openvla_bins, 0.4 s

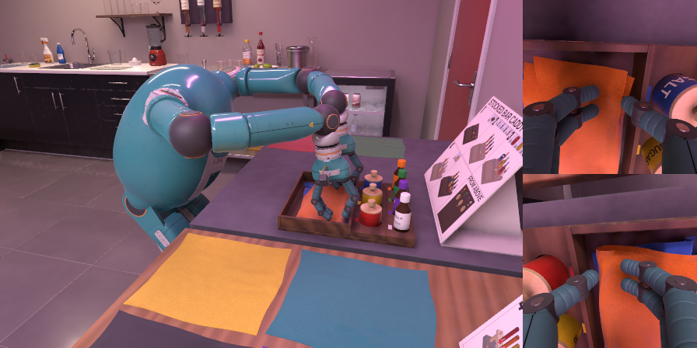R 186 95 922, 19 93 33, -93 6 37, 23, tips 0 -21 146, 12 19 146, -12 19 146. L 241 24 1087, 19 93 32, 93 -7 -36, 23, tips 0 21 146, 12 -19 146, -12 -19 146. Base. Camera 485, -2 -92 -38

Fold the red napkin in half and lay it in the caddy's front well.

127 119 124 128 128 128 48 128 128 128 128 128 128 128 128 128 127 119 124 128 128 128 48 128 128 128 128 128 128 128 128 128 128 128 128
